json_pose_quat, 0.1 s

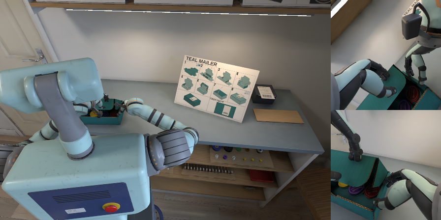R 495 -10 76, 10 64 -76, 98 -19 -3, 44, tips 17 12 104, 19 67 105, 4 70 105. L 477 52 155, 37 -14 -92, -86 31 -40, 27, tips 13 -18 105, 18 -59 105, 4 -57 104. Base. Camera -270 -193 820, 70 -7 -71, -11 -99 -1
{"right": {"position": [0.495, -0.010, 0.076], "rotation": [0.232, -0.728, -0.592, -0.256], "gripper": 0.044, "thumb": [0.017, 0.012, 0.104], "index": [0.019, 0.067, 0.105], "middle": [0.004, 0.070, 0.105]}, "left": {"position": [0.477, 0.052, 0.155], "rotation": [0.115, -0.564, 0.800, -0.168], "gripper": 0.027, "thumb": [0.013, -0.018, 0.105], "index": [0.018, -0.059, 0.105], "middle": [0.004, -0.057, 0.104]}, "base": [0.000, 0.000, 0.000]}

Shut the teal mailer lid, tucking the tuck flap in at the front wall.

{"right": {"position": [0.495, -0.010, 0.070], "rotation": [0.232, -0.730, -0.592, -0.250], "gripper": 0.048, "thumb": [0.013, 0.010, 0.105], "index": [0.018, 0.070, 0.106]}, "left": {"position": [0.486, 0.052, 0.141], "rotation": [0.107, -0.565, 0.803, -0.158], "gripper": 0.029, "thumb": [0.013, -0.019, 0.105], "index": [0.018, -0.060, 0.105], "middle": [0.004, -0.062, 0.106]}}
